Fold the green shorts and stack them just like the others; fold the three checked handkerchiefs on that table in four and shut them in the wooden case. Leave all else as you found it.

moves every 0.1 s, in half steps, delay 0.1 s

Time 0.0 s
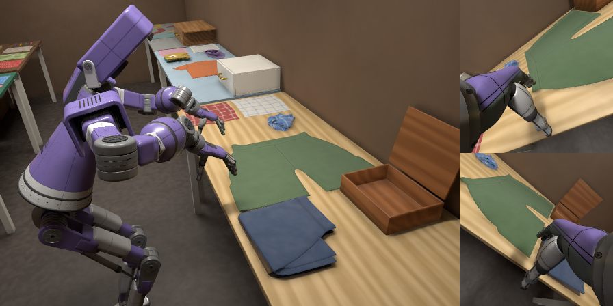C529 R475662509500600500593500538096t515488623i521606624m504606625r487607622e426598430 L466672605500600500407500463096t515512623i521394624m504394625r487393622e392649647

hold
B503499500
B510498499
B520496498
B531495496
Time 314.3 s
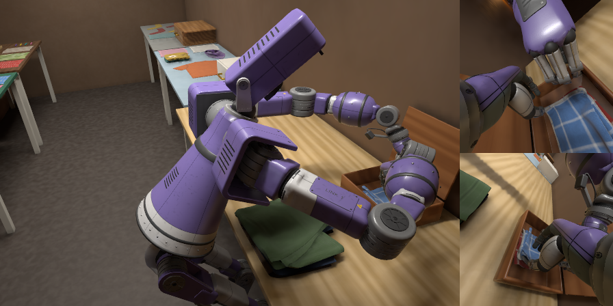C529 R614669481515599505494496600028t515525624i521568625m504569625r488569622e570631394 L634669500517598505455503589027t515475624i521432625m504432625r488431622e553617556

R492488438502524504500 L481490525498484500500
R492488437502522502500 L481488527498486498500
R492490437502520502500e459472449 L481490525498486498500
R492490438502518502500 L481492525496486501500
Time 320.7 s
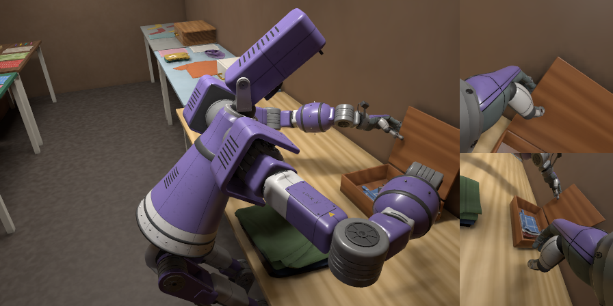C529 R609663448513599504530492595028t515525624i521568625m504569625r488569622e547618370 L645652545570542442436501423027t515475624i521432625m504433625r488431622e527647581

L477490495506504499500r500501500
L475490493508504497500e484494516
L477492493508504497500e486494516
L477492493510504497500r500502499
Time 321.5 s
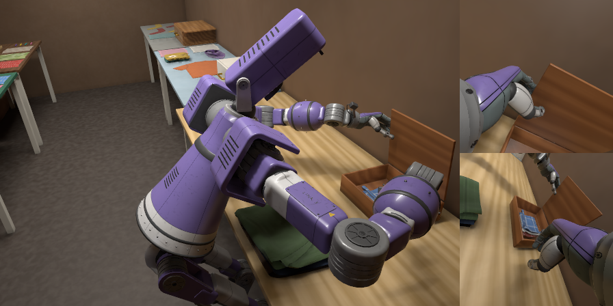C529 R609663448513599504530492595028t515525624i521568625m504569625r488569622e547618370 L635648542568547444432513428027t515475624i521432625m504432625r488432621e520646587

L477496495512504496500
L477496495512504496500
L477496493512506496500
L481496494510506497500
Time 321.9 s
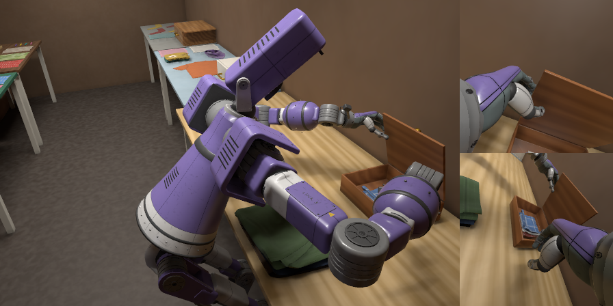C529 R609663448513599504530492595028t515525624i521568625m504569625r488569622e547618370 L630647541568550446430522432027t515475624i521432625m504432625r488432621e517646589

L486498498506502497500
hold
L498500498
L500498500500502500500t501499500
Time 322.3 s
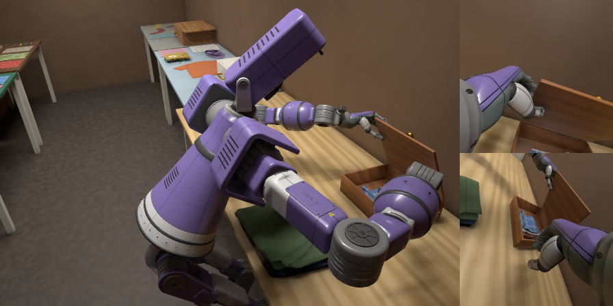C529 R609663448513599504530492595028t515525624i521568625m504569625r488569622e547618370 L627647541567551447429525434028t515475624i521432625m504432625r488432621e515646590

hold
Lr500499500
Lt501502500i500497500m500496500r500496500
L498500498504500499500t501506500i500494500m500493500r500493500e501492504
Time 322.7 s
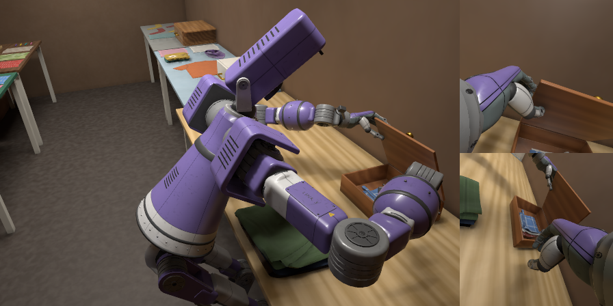C529 R609663448513599504530492595028t515525624i521568625m504569625r488569622e547618370 L627647541567551446428525435028t515475624i521432625m504432625r488432621e515646590

L494498497510504497500t501507500
L487498494513506494500t500505500
L483496492517508494500
L481498490519508494500
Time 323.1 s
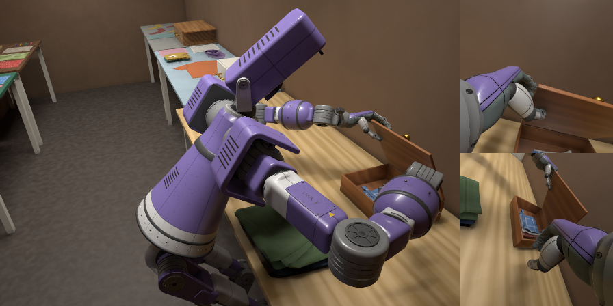C529 R609663448513599504530492595028t515525624i521568625m504569625r488569622e547618370 L625647540567553448427533439042t515482624i521426625m504426625r487425621e514644592

L479498491519508494500
L476500489520508495500t500499500
L478500489520508495500t500498500
L478500489517510494500
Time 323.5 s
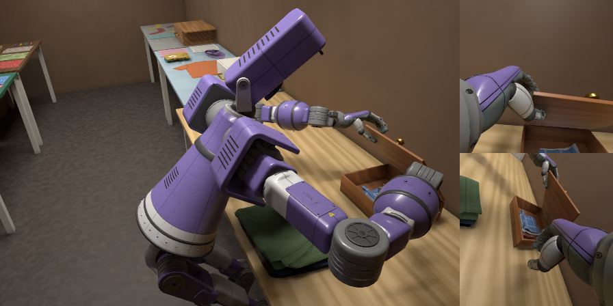C529 R609663448513599504530492595028t515525624i521568625m504569625r488569622e547618370 L620647538566558453426544450042t515483624i521426625m504426625r487425621e511643594

L476502489517510494500
L474504487519508494500t500498500
L474504485519508494500t500497500
L474504485517508494500t501497500
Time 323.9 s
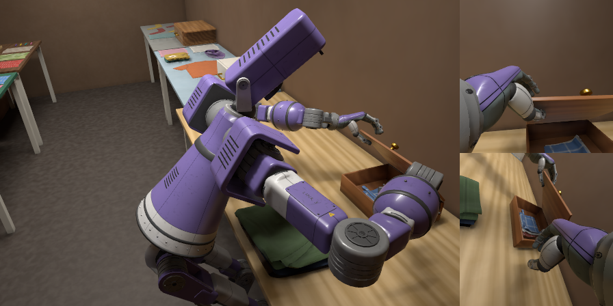C529 R609663448513599504530492595028t515525624i521568625m504569625r488569622e547618370 L615647535567561457425555462041t515482625i521426625m504426625r487425621e507643596

L474504487517508494500e487490510
L474506485519510494500
L474508485520510495500
L474512487518508496500
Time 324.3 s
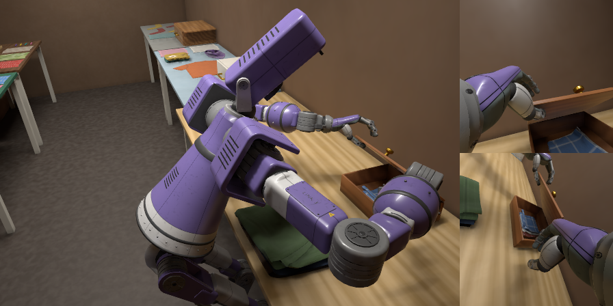C529 R609663448513599504530492595028t515525624i521568625m504569625r488569622e547618370 L609649532567563461426563475040t515480625i521426625m504426625r487425621e505642598

L474514485519508494500
L474516485519508494500t500499499
L474518487517510494500
L474520487517510494500
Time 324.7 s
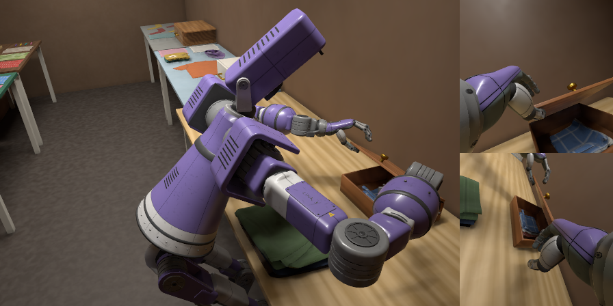C529 R609663448513599504530492595028t515525624i521568625m504569625r488569622e547618370 L603652529568566467428569489040t515480624i521426625m504426625r487425621e501643598

L476524487520508495500
L476528487520508495500
L476532487515508494500
L478536487515508494500t500499500
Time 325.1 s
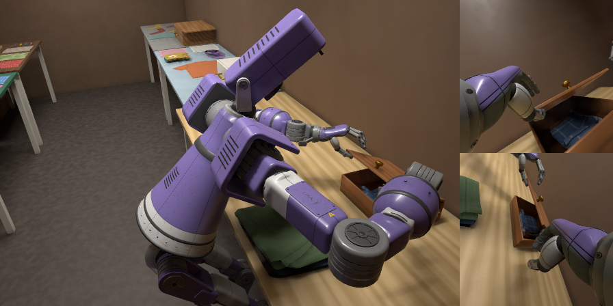C529 R609663448513599504530492595028t515525624i521568625m504569625r488569622e547618370 L598658527569567472431572504040t515481624i521426625m504426625r487425621e497645598

L480536488516506496500e488508500
L485530492512504496500t500499501
L489522495508504497500
L496512499
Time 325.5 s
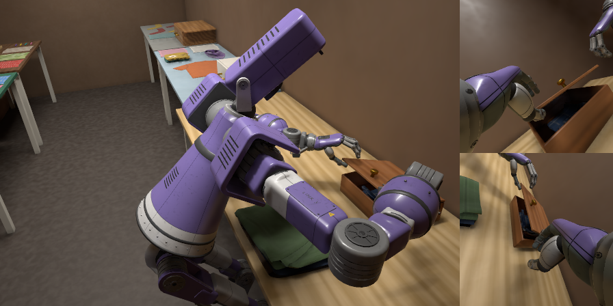C529 R609663448513599504530492595028t515525624i521568625m504569625r488569622e547618370 L594665525570567475434574514040t515481624i521426625m504426625r487425621e495647598

L500502500
hold
hold
L500504500
L500510500t500498499
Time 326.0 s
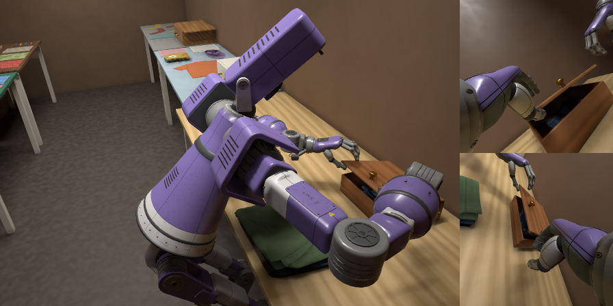C529 R609663448513599504530492595028t515525624i521568625m504569625r488569622e547618370 L593666525570567475435574515040t515481625i521426625m504426625r487425621e495647598

L500518500
L500522500
L500522500
L498524500t500499500
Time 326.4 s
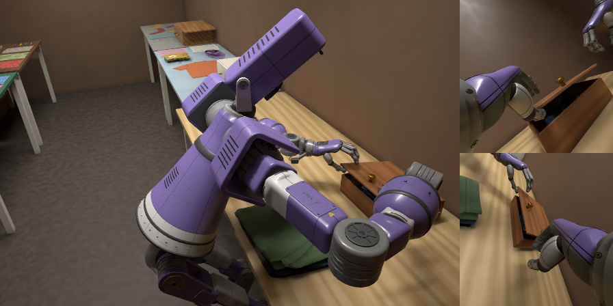C529 R609663448513599504530492595028t515525624i521568625m504569625r488569622e547618370 L593670524570567475435574515040t515481624i521426625m504426625r487425621e494650596

L500524500
L500524500
L500524500
L500524500
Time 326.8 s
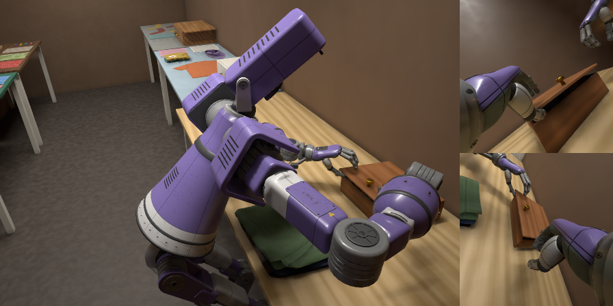C529 R609663448513599504530492595028t515525624i521568625m504569625r488569622e547618370 L593676525570567475435574515040t515481624i521426625m504426625r487425621e492653595

L500522500e499506496
L500522500
L500518500
L500512500
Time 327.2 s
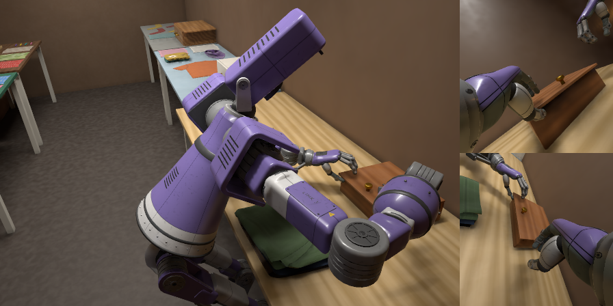C529 R609663448513599504530492595028t515525624i521568625m504569625r488569622e547618370 L593680524570567475435574515040t515480624i521426625m504426625r487425621e492655593

L500506500
Lt500501500
hold
hold
R500498500t500494500i500506500m500505500r500506500 L486500498t500506500i500494500m500495500r500495500
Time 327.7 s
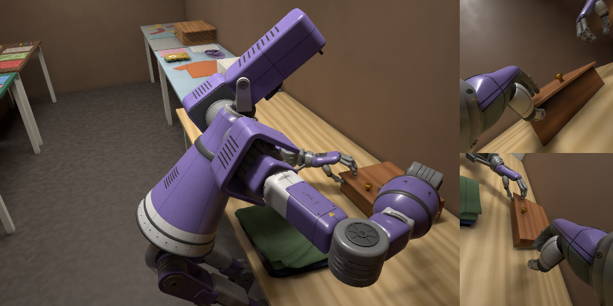C529 R609663448513599504530492595028t515525624i521568625m504569625r488569622e547618370 L593681524570567475435574515040t515481624i521426625m504426625r487425621e491656593

R498496500t500489500i500511500m500511500r500511500 L473500495t500511500i500489500m500489500r500489500
R492488497t500484500i500516500m500516500r500515500 L464496501502500504500t500516500i500484500m500484500r500484500
R487482494t500482500i500517500m500517500r500517500 L459490509505500507500t500518500i500483500m500483500r500483500
R484478488t500482500i500518500m500518500r500517500 L465474523506502513500t500515501i500483500m500482500r500486500
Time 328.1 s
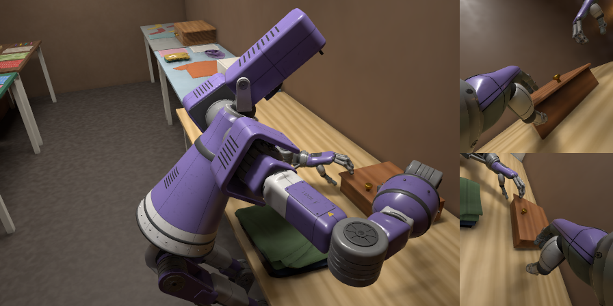C529 R608661448514599504530492595060t515510625i521585626m504585625r488585622e546617369 L586680525568569477433572517072t515496625i521409626m504410626r487409621e487652596

R482478486t500485501i500517500m500518500r500517500 L474462534506502517500t500516499i500488500m500484500r500484500
R482478486t500484499i500515499m500516500r500515500 L479456537506502517500i500493499
R484478486t500489498r500511499 L481454539506502515500i500496499r500494500
R486478488i500504499 L481456541506502515500r500498500
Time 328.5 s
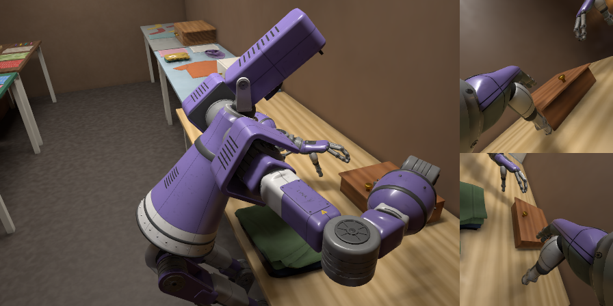C529 R604656445514599504530492595096t515490624i521605625m504605626r487605622e541613366 L580671533559578479425562521096t515512623i521397625m504394626r487394622e484637603

R487480490 L481458543506502515500
R489484489r500501500 L480460547506500515500
R489486489 L480464547506500515500
R489486491 L480468547506502513500
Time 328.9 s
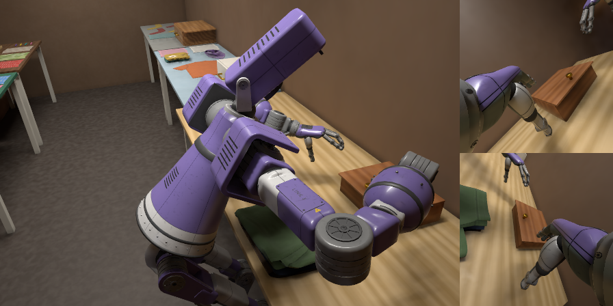C529 R601652442513599504530492595096t515488623i521606624m504606626r487607621e538611365 L576663543549585483418552524096t515512623i521396625m504394626r487393622e476623607

R491486493 L480468549505502511500
R491486493 L480468551504500512500
R491488493 L480470549504500512500
R493488493 L480470551505500511500
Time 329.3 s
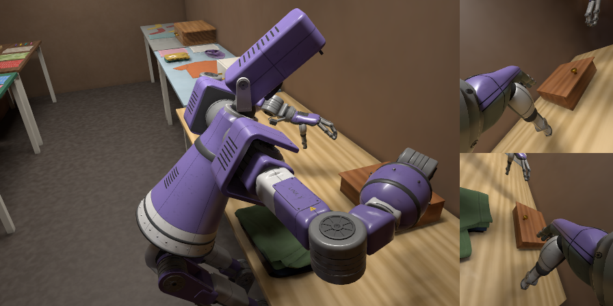C529 R599649441513599504530492595096t515488623i521606624m504606626r487607621e535609364 L571656554542590486414544527096t515512623i521396625m504394626r487393622e467614607

R493488493 L480472547504502512500
R493490495 L483476538503502510500
R496494497 L487482528
L494492513500500502500
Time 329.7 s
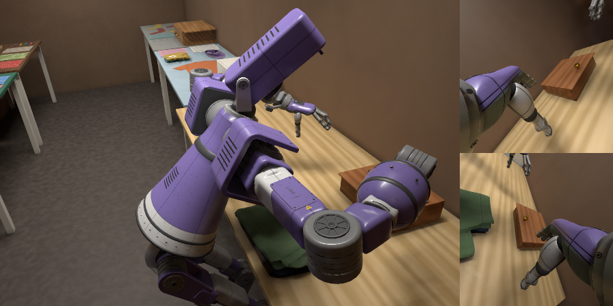C529 R598647440513599504530492595096t515488623i521606624m504606626r487607621e534608363 L567651563536593488412538528096t515512623i521396625m504394626r487393622e460611605

hold
hold
L502500500
hold
L500500500
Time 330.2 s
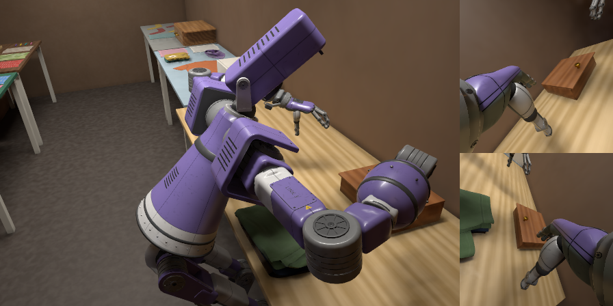C529 R598647440513599504530492595096t515488623i521606624m504606626r487607621e534608363 L567650564536593488412538528096t515512623i521396625m504394626r487393622e460610605

hold
hold
hold
hold
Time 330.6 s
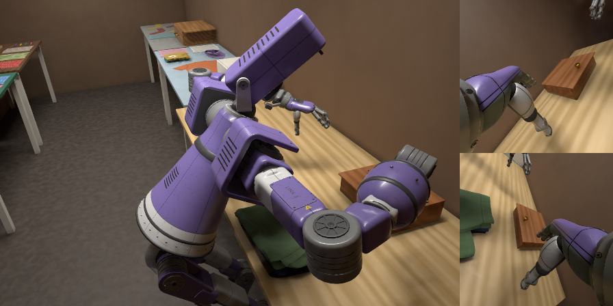C529 R598647440513599504530492595096t515488623i521606624m504606626r487607621e534608363 L567650564536593488412538528096t515512623i521396625m504394626r487393622e460610605

hold
hold
hold
hold
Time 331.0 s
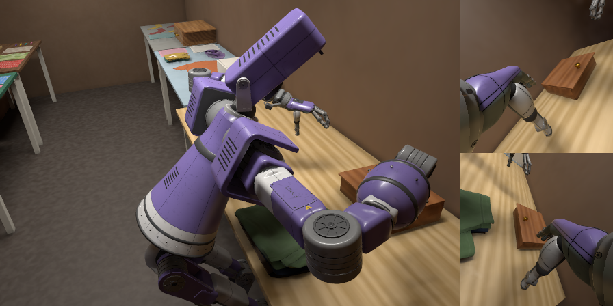C529 R598647440513599504530492595096t515488623i521606624m504606626r487607621e534608363 L567651564536593488412538528096t515512623i521396625m504394626r487393622e460610605

done
